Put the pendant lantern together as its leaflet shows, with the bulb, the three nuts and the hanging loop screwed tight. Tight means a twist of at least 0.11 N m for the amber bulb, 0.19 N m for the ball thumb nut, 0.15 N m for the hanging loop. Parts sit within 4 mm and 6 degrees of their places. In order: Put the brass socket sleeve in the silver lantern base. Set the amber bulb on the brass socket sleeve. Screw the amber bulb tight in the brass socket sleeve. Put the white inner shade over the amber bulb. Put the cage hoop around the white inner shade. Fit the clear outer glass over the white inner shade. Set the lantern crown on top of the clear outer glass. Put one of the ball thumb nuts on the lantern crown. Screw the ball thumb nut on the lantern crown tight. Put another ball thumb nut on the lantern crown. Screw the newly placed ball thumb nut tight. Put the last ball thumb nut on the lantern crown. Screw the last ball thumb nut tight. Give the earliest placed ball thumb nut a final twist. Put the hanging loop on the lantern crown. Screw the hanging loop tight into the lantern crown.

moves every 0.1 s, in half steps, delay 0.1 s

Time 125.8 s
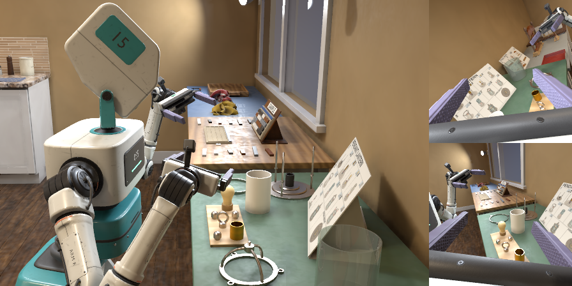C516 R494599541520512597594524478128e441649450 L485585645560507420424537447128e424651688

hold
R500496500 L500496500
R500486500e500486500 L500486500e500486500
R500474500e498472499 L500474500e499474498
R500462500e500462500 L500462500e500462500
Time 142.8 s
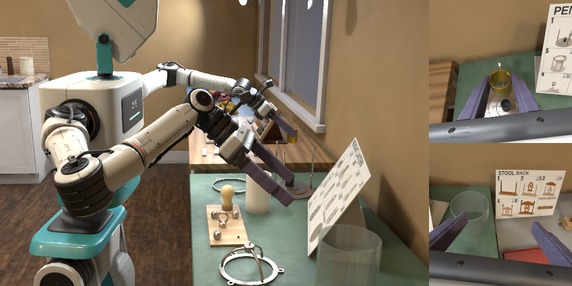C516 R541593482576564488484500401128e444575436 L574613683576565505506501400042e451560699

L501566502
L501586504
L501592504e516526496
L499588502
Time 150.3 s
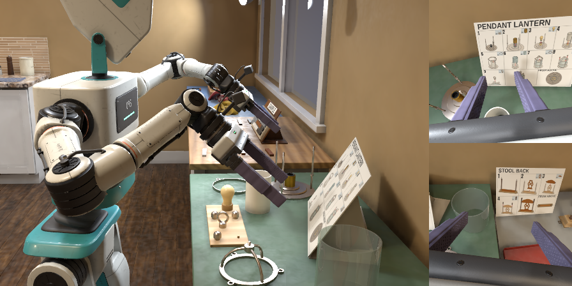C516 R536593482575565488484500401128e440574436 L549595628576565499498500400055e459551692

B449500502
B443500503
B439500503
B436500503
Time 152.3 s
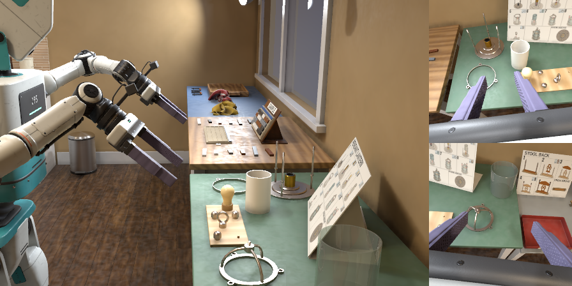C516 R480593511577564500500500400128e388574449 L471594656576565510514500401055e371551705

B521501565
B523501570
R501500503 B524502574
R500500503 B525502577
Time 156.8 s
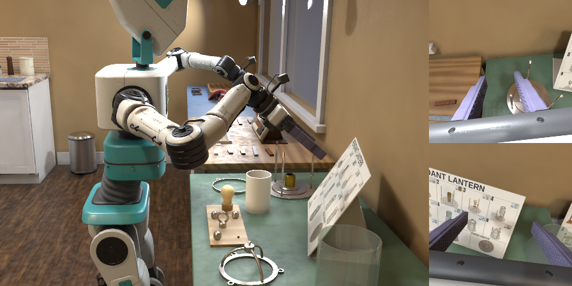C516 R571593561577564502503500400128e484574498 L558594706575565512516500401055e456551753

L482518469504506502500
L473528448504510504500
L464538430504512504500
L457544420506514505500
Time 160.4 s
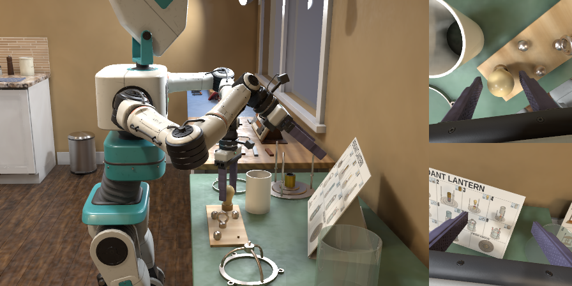C516 R571593561577564502503500400128e485575498 L510658630500600500457500410074e505565701

L500498500500500500468
hold
hold
hold
hold
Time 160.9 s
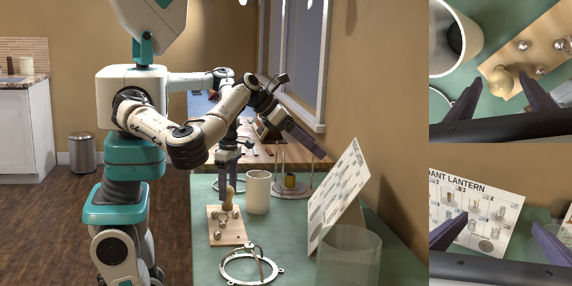C516 R572593561577564502503500400128e485575498 L510658630500600500457500410064e505565701

hold
hold
hold
L500482500
L500458500
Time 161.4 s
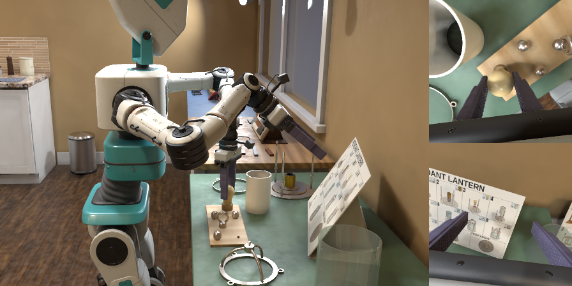C516 R571593561577564502503500400128e485575498 L510657630500600500457500410048e505565701

L503434499496500494500
L504418497491500487500
L506416496487500478500
L507422495482500473500
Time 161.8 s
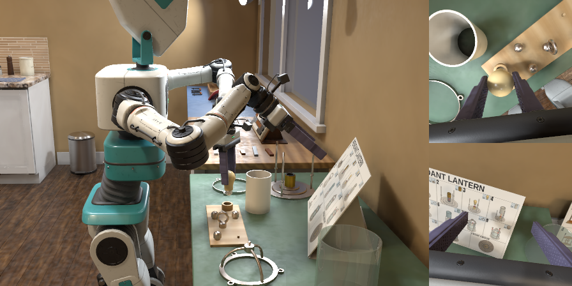C516 R572593561577564502503500400128e485575498 L511642630508600495457499410048e503557705

L507424495481500470500
L511424496480500469500
L518424500480496469500
L525428508480492469500e467472544
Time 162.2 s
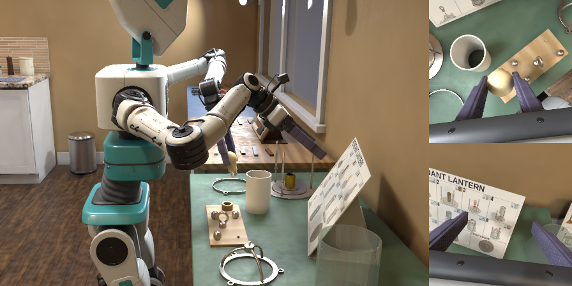C516 R571593561577564502503500400128e485575498 L513624629531593480457495410048e497548715

L538434522481486470500
L553444536482480473500
L570462553482472478500
L581478566483466485500
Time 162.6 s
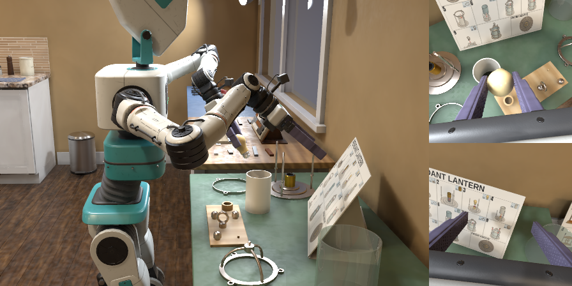C516 R571593561577564502503500400128e484574498 L523611635553580473467490406048e489545726

L586488573485464490500e467520544
L587494576488464494500e472516533
L586496575488464501500e479512523
L583498576489464508500
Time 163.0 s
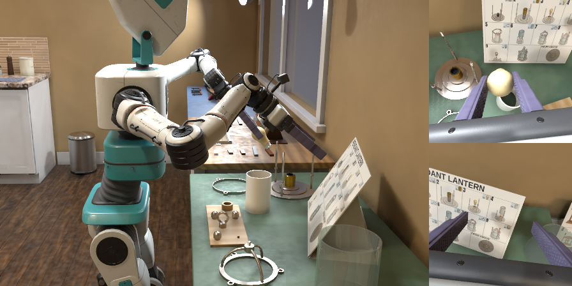C516 R571593561577564502503500400128e484575498 L542608651564574480493480402048e482550736

L580498576489464512500
L578500576489464517500
L577500573491464522500
L574502571493466528500
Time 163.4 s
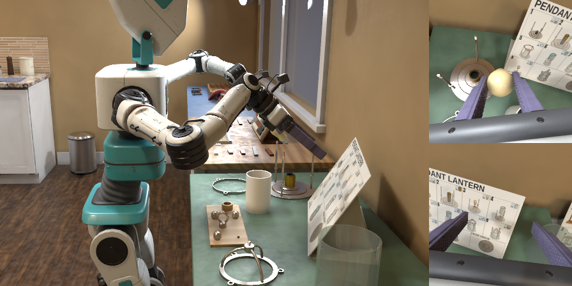C516 R571593561577564502503500400128e485575498 L560608668559580491523473406048e480552738

L566512565494468529500
L554524557496472529500
L536540540499478533500
L517556524501486534500
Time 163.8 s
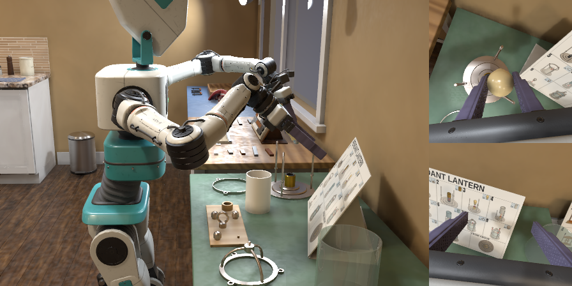C516 R571593561577564502502500400128e485575498 L574612681539592499549478416048e488552731

L504566511501494534500
L496572504500498536500
L490574502501498534500
L491570500501500530500
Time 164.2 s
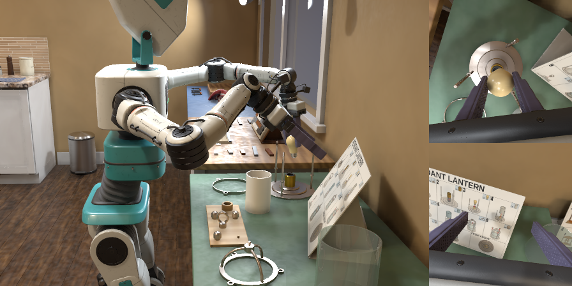C516 R571593561577564502502500400128e485575498 L574628683511599500557493418048e498558718

L496556500501500516500
L499542502
L501522503500500500500
hold
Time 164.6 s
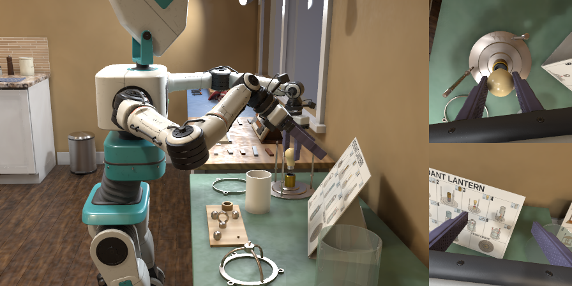C516 R572593561577564502503500400128e485575498 L573639684500600500558500418048e502565709

hold
hold
L499500502
L499504502
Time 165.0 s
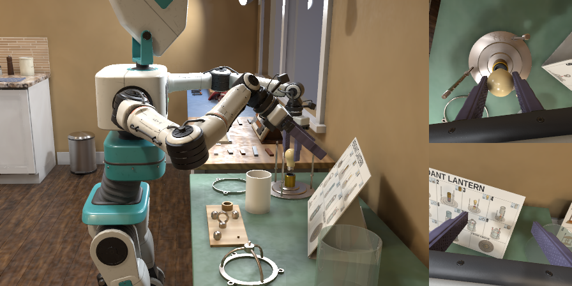C516 R571593561577564502503500400128e485575498 L573639684500600500558500418048e502566708

L500508500
L498510499
L498512499
L500512500
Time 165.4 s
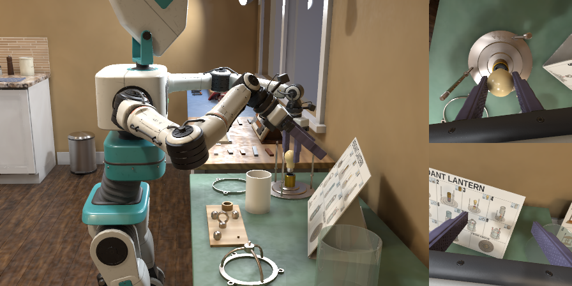C516 R572593561577564502503500400128e485575498 L573641683500600500557500418048e502566709

L502510501
L502510501
L500512500
L498512499
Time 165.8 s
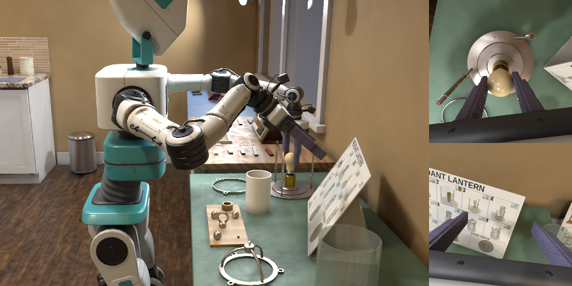C516 R571593561577564502503500400128e485575498 L573644684500600500558500418048e502568709

L500510500
L500508500
hold
hold
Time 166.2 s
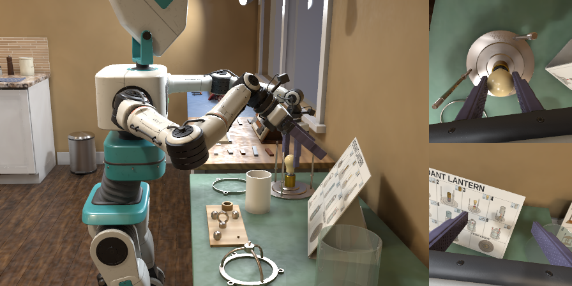C516 R572593561577564502503500400128e485575498 L573645684500600500558500418048e502569708

L500502500500522500500
L500502500500546500500
L500502500500572500500
L499502497500592500500
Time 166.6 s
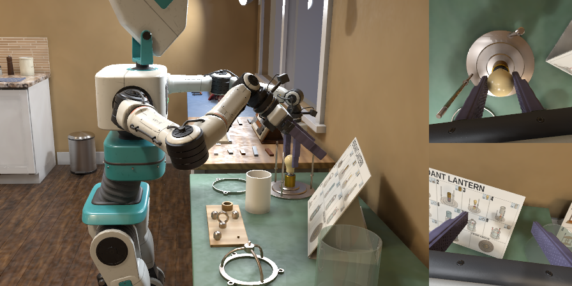C516 R571593561577564502503500400128e485575498 L573646684500600500536500407048e502569708

L499502497500600500500
L499502497500602500500
L499502497500602500500
L498502499500602500500e499498502
